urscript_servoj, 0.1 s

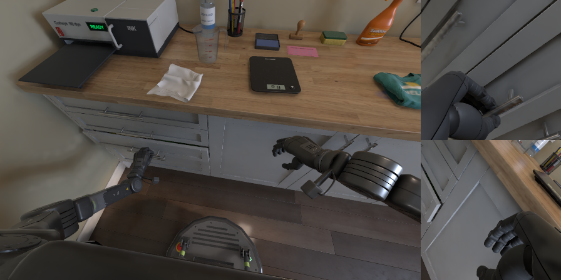R joints 37 70 -48 142 39 -55 40, 378 -177 827, 15 9 -98, 83 53 18, 28, tips 15 25 125, 21 69 125, 4 69 125, -12 69 122, -28 71 109. L joints 19 42 -60 55 -92 -41 160, 486 412 505, 61 8 -79, -78 -8 -62, 1, tips 15 -42 124, 20 -56 126, 4 -60 125, -12 -65 122, -28 -54 109. Torso joints 215. Base. Head 8 50. Camera 125 11 1288, 54 9 -84, 14 -99 -2
servoj([0.6525, 1.2206, -0.8387, 2.4726, 0.6812, -0.9573, 0.6899]) # right
rq_move(180) # right
set_thumb([0.015, 0.025, 0.125]) # right
set_index([0.021, 0.069, 0.125]) # right
set_middle([0.004, 0.069, 0.125]) # right
set_ring([-0.012, 0.069, 0.122]) # right
set_little([-0.028, 0.071, 0.109]) # right
servoj([0.3332, 0.7264, -1.0459, 0.9586, -1.5982, -0.7147, 2.7864]) # left
rq_move(252) # left
set_thumb([0.015, -0.042, 0.124]) # left
set_index([0.020, -0.056, 0.126]) # left
set_middle([0.004, -0.060, 0.125]) # left
set_ring([-0.012, -0.065, 0.122]) # left
set_little([-0.028, -0.054, 0.109]) # left
set_torso([0.215])
set_base([0.000, 0.000, 0.0000])
set_head([0.1405, 0.8741])

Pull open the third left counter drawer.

rq_move(179) # right
set_thumb([0.015, 0.025, 0.124]) # right
set_little([-0.027, 0.071, 0.109]) # right
servoj([0.3148, 0.7428, -1.0427, 0.9849, -1.5916, -0.7228, 2.7922]) # left
rq_move(255) # left
set_thumb([0.021, -0.080, 0.099]) # left
set_index([0.019, -0.031, 0.114]) # left
set_middle([0.004, -0.049, 0.119]) # left
set_ring([-0.012, -0.057, 0.119]) # left
set_little([-0.027, -0.054, 0.109]) # left
